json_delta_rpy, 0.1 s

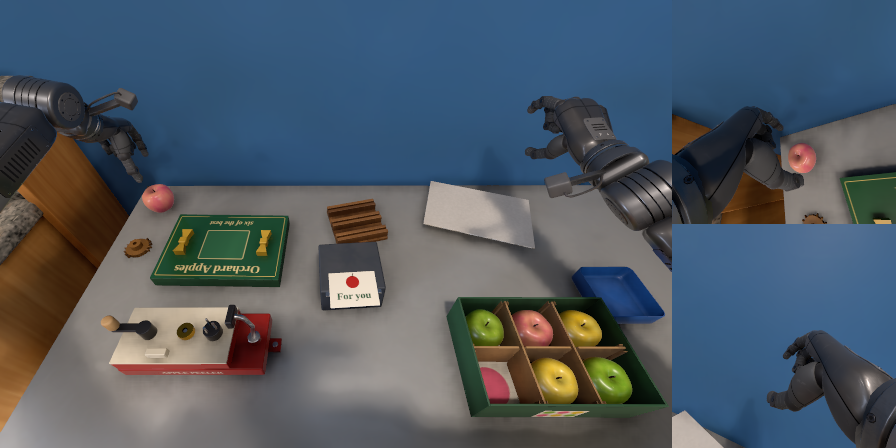R 601 -360 261, 78 8 -62, 61 6 79, 39, tips 15 10 125, 15 84 125, 6 44 74, -10 40 66, -21 39 59. L 654 431 147, 1 -11 -99, -97 -26 2, 53, tips 15 0 124, 15 -94 125, 6 -43 74, -10 -40 66, -21 -39 60. Base. Head 0 46. Camera 96 0 573, 66 0 -75, 0 -100 0

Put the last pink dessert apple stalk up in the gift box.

{"right": {"grip": 0.40}, "left": {"position": {"x": 1.1, "y": 2.3, "z": -15.0}, "rotation": {"roll": 0.4, "pitch": -0.1, "yaw": -0.2}}}
